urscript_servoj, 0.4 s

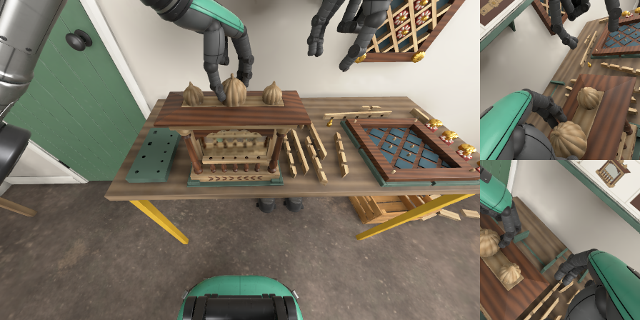R joints 101 53 -47 111 -92 95 -142, 486 -151 327, -6 12 -99, 93 37 -1, 54, tips 15 12 124, 24 81 125, 7 82 125, -10 40 66, -21 39 59. L joints 92 34 -49 113 76 -89 34, 482 15 276, -1 -11 -99, -77 63 -6, 45, tips 16 -15 125, 24 -75 126, 6 -75 126, -10 -43 56, -22 -42 51. Torso joints 169. Base. Head 0 38. Camera 181 0 424, 63 0 -78, 0 -100 0
servoj([1.7560, 0.9249, -0.8269, 1.9437, -1.6134, 1.6574, -2.4871]) # right
rq_move(110) # right
set_thumb([0.015, 0.012, 0.124]) # right
set_index([0.024, 0.081, 0.125]) # right
set_middle([0.007, 0.082, 0.125]) # right
set_ring([-0.010, 0.040, 0.066]) # right
set_little([-0.021, 0.039, 0.059]) # right
servoj([1.6058, 0.5998, -0.8566, 1.9775, 1.3196, -1.5529, 0.5891]) # left
rq_move(135) # left
set_thumb([0.016, -0.015, 0.125]) # left
set_index([0.024, -0.075, 0.126]) # left
set_middle([0.006, -0.075, 0.126]) # left
set_ring([-0.010, -0.043, 0.056]) # left
set_little([-0.022, -0.042, 0.051]) # left
set_torso([0.169])
set_base([0.000, 0.000, 0.0000])
set_head([0.0002, 0.6683])

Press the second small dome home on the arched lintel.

set_index([0.023, 0.081, 0.125]) # right
servoj([1.6078, 0.5995, -0.8602, 1.9817, 1.3092, -1.5567, 0.6086]) # left
rq_move(131) # left
set_thumb([0.016, -0.013, 0.125]) # left
set_index([0.024, -0.076, 0.126]) # left
set_middle([0.006, -0.076, 0.126]) # left
set_ring([-0.010, -0.043, 0.055]) # left
set_head([0.0032, 0.6669])
